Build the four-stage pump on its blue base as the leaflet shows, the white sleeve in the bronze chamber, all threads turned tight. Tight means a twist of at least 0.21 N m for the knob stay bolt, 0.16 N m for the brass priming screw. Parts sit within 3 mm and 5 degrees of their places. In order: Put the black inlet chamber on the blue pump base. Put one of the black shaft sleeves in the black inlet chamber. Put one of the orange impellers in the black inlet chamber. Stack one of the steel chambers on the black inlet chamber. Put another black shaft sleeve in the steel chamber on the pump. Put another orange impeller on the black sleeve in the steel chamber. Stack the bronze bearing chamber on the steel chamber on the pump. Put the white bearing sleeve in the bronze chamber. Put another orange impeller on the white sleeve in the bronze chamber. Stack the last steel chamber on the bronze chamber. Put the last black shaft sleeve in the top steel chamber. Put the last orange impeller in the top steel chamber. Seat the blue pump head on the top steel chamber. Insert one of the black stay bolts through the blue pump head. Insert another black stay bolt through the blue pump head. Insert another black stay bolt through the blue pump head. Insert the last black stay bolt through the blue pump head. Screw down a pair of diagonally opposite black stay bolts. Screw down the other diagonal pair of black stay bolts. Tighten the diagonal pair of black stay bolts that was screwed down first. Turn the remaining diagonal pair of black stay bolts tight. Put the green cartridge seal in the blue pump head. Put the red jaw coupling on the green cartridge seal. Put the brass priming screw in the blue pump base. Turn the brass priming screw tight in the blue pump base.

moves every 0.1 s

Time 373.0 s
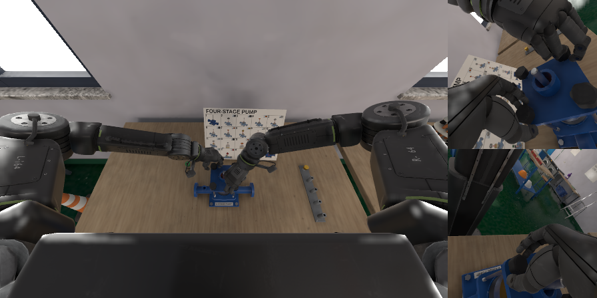C557 R510639299500600501433501426034t512516604i520562606m505563605r492533555l482532549e589560305 L488639320498600498411498455033t513483605i520438606m505438606r492466555l482468549e401562298 E500557

R500499499499435500500 L500499502502434500500i500506500
R499499499499460500500t500505500i500494500 L500498502503458499500t500495500i500506500m500503500
R499499499500501500500t500504500m500496500e499499501 L500498500502500499500t500499500i499502500m500502499e499500499
R500500499501539499500t501508498i500496499m500497499e527495489 L500500498501539500500t500493498i499505498m499505498r500500499l500500499e496467512
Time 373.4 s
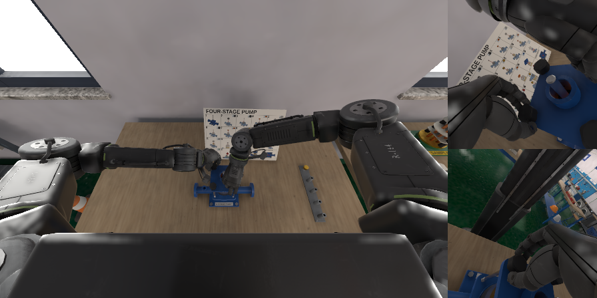C557 R510639299500600500462500408024t512520605i520557606m505557605r492533555l482533550e580563309 L488639321500600499432499427025t513479605i520442606m506442606r492466555l482467550e401576292 E500557

R502500499501560499500t502519494i499491497m500493497r500500498l501500498 L501500497500560500500t501487496i498508497m499507497r500500497l500500498
R502499498500561500500t503525491i498487496m500491496e538490482 L501499498500561499500t501486496i499509497m500507497l501500498
R502499498500554501500t504521493i498488496m500492497r500500497 L500497500500552499500t502485496i499511498m500509497l501500498e524441530
R501498497500546501500i498486496m500491497l500500498 L499497502501543499500t503480494i499512497m500512496r500500498l501499498e518470518
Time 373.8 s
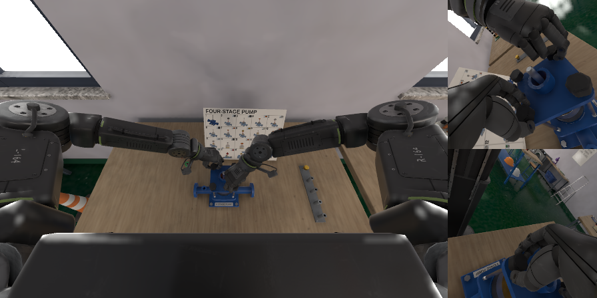C557 R510639299501600500413501450020t511523604i520557605m505556604r492533553l483533548e591559304 L487639320499600499401499484021t512476604i521443605m505443605r492466553l483467547e403557299 E500557

R501498496500543501500t505519494i498487496r500500498e524505483 L499497502501540499500t504479493r500500498l500500498e511505506
R500499495500548501500t505517495i498488497m499491497r500500498l500500498e532531469 L500498500500548499500t501482493r500500498l500500498
R500499495500556501500t506513497i498491498m499494498r500500498l501501498 L500498500499557499500t499487495i498510497m501509496r500500498l500500498
R500499496500564501500t508512497i499492498r500500498 L501497499499564499500t498490496i498509497m501507497r500500498
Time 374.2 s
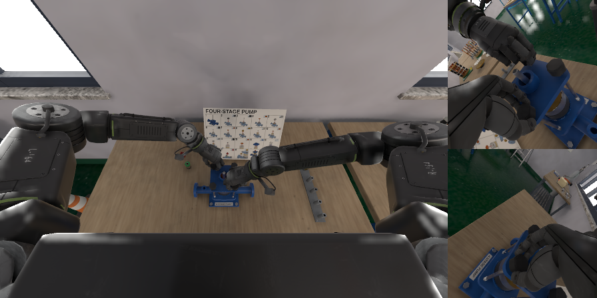C557 R510639298502600499400502504021t509522604i519555605m504556605r492533550l483534545e600565296 L487639321499600500408499539020t515475604i521442606m505443605r492466550l482467545e407560302 E500557

R500499498501568501500t509511498i499493498m500496499r500500498l500501498 L501497499499567499500t497491497m501508497r500500498l500499498e543515518
R500499499502570501500t506509498e498558466 L500497498500568499500t498491498i498509498r500499498e552503522
R500498500502568501500t504508498i499494498r499501498e485551478 L500497499500565500500t499488497i498509498e557489524
R501498500502550501500t500507498i499493498m500493498l500501499 L500497499500547500500t500486496i498509498m500509497l500499499
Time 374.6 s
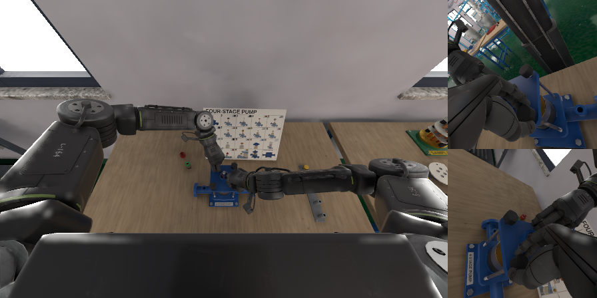C557 R510639299501600498430502572020t516524604i520556605m504558605r492534548l482534544e602584285 L488639321501600501459500591021t512477604i520444605m505443605r492465548l482466543e422563309 E500557

R501498500502528501500t499507498m500492497 Lr499499499e527490510
Rt498509498i499491498m500491497r500501499l500501499 Lt501492498i499505499m500506498
Rt498510497 L499497499500502501500
Rr500501499 Lr500499499
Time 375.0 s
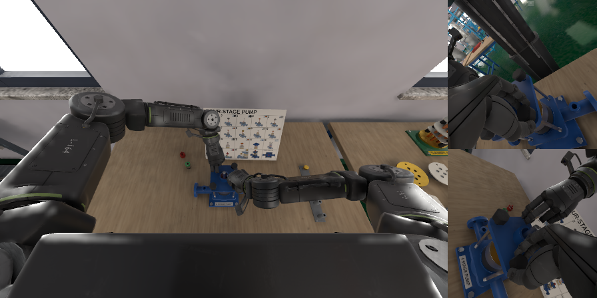C557 R510639299500600500442500582020t516523604i520555606m505557605r492535547l482535543e599590283 L488639321500600500473500596022t513477604i520443605m505443605r491464547l482465543e428561311 E500557

Rt497510497r500501500 Lt500491497
R501499499500489500500t499505499i499496499m500496499 L500498499500488500500t500495499i499503499m500503499
R501499499500467500500t500499500i500499500m500499500r500499500 L500498499500468500500t500500501i500500499m500501500r500501500e475499493
R501500499500447500500i500501500m500501500r500499500 L500498499500448500500t500501500i500499500m500499500
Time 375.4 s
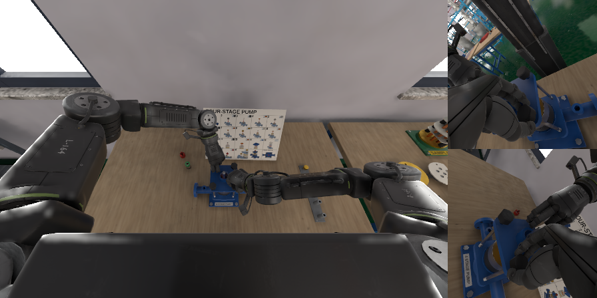C557 R509639299501600500427501568022t516523604i520556606m505558605r492535547l482535543e600587284 L488639321500600500455500589023t512478605i520442605m505442606r492464547l482465543e426561310 E500557

R501500498500436500500t500498500i500502500m500502500e512443527 L499499499500437500500t501502500i500498500m500498500e454492485
R501499499500435501500t500498500i500502500m500502500 L499499499500434500500t501502499i500498500
R500497500499438502500t500497500i500503500m500502500 L499499499500436499500t501503500i500497500m500497500e466479487
R500497502499444502500t499495500i500506499m500504499r500500502l500499503e472435545 L499499498500442499500t500504500i500496500m500496500
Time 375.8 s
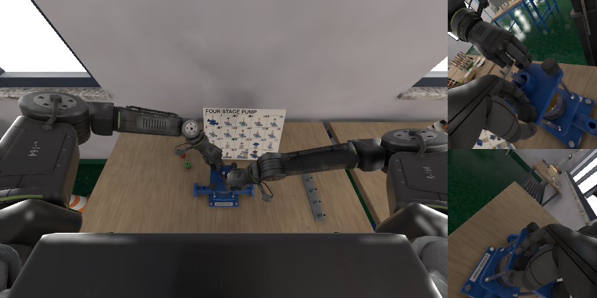C557 R510639298501600500400501501027t516520604i520559606m504561605r492534547l482535543e601568294 L487639321498600500407498536029t513481604i521439605m505439606r492465547l482465543e412556306 E500557

R501497504500459501500t498496500i500504499m501503499r500499505l500499502 L500498498500456498500m500497500
R501497504501472501500t497497501m501501500r500499504l501498505 L500498497500470498500r500501503l500501503
R500498502500481500500t498498500l500499503 L501498497500481498500
R500499500500484500500r500501503l500500503e494503504 L502499497500485499500t500501500i499501500r500501506l500501505
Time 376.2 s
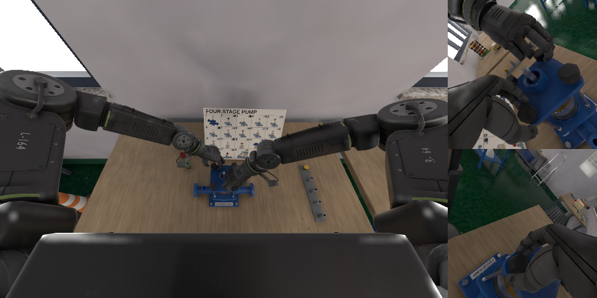C557 R510639299500600500405500467034t513516605i520562605m505563605r492533552l482533547e594557303 L487639321500600500400500501034t513483604i521437605m505437606r492466550l482466545e411546306 E500557

R500499499500485500500r500501503l500500501 L504499492498488499500e509487504
R500499499500486500500t499500500l500500501e498506501 L503499494498487500500e490511495
R500499498500486500500r500500502l500500501e498504501 L499499498500486500500r500500502l500500501e466541482
R499500498500486500500l500500501 L497499502502484501500r500500502l500500501
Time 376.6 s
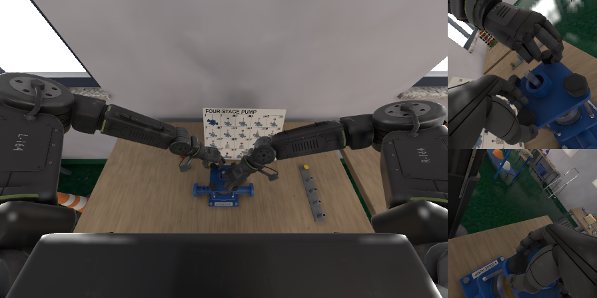C557 R510639299500600500412500452034t513516604i520562605m505563605r492534555l482534549e592558303 L488639320500600498401500486034t513484604i520438605m505437606r492466554l482466548e409547305 E500557

R498500498500485500500 L495500503502483501500e472540480
R499500499500473500500l501499501 L498500500501472501500e478544478
R500500500500456499500t500501500m500499500 L500501499501456501500i500501500m500502500r500500501l501501501
R500499499500442500500t500505500i500496500m500495500 L501499500501441500500t500496501i500505500m500506500
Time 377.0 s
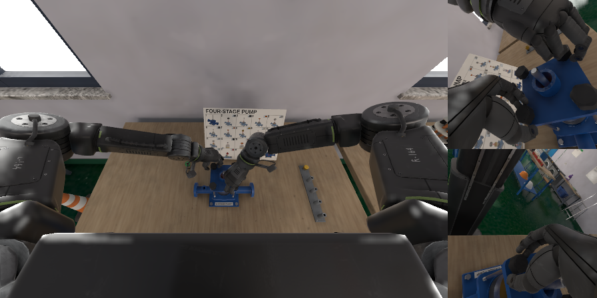C557 R510639299500600501434501425033t513516604i520562605m505562605r492534555l482533550e589561305 L487639320498600498412497453033t513484604i520438605m505438606r492466555l482467549e401563297 E500557

R499499499499436500500e452506521 L499498502502435499500
R499499499499463500500t500505500i500496500m500495500 L499497502503462498500t500496500i500505500m500506500
R499499499500505499500t500499500i500496500m500496500 L500499500502504499500i500501499m500502499e498497500
R501500499500542499500t500502499i499500500m500499499 L501500498501542500500t501491498i500505499m500504498r500500499
